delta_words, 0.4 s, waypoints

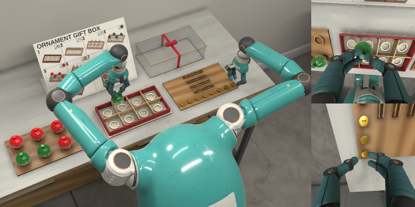R 455 1493 1327, -1 100 2, -46 -2 89, 23, tips 0 -21 145, 12 20 146, -12 19 146. L -91 1418 1167, -4 100 -2, 88 4 47, 4, tips 0 12 145, 12 -9 146, -12 -10 146. Base. Camera 1543, 4 79 62, 100 -5 0

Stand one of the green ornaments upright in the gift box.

R right 0 tipaway 0 close 1t500500500i500500500m500501500 L right 123 down 4 away 60 tipaway 0 close 4t500491497i500507497m500508497 B500500500
